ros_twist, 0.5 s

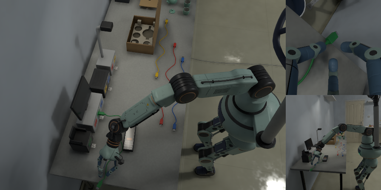R 659 401 54, 26 70 -67, 93 1 37, 29, tips 0 -23 147, 19 12 147, -20 11 147. Base. Camera 446 743 1338, 4 -53 -85, -100 -9 1

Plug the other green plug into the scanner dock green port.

twist: {linear: {x: 0.002, y: 0.010, z: -0.006}, angular: {x: -0.01, y: 0.00, z: 0.01}}
gripper: {position: 0.030}
thumb: {thumb_x: 0.000, thumb_y: 0.000, thumb_z: 0.000}
index: {index_x: 0.000, index_y: 0.000, index_z: 0.000}
middle: {middle_x: 0.000, middle_y: 0.000, middle_z: 0.000}
cmd_vel: {linear: {x: 0.000, y: 0.000}, angular: {z: 0.000}}
